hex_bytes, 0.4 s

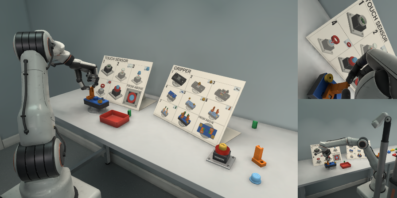R -336 397 1156, 33 92 -21, 62 -4 79, 6, tips 25 46 154, 26 84 157, 9 64 89, -14 61 79, -31 59 72. Base. Camera 521, 0 37 93, 100 1 0

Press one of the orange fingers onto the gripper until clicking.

84A7CF89480A7FE81AFFF80080D7F38007F37F3800800800800800800800800800800800800
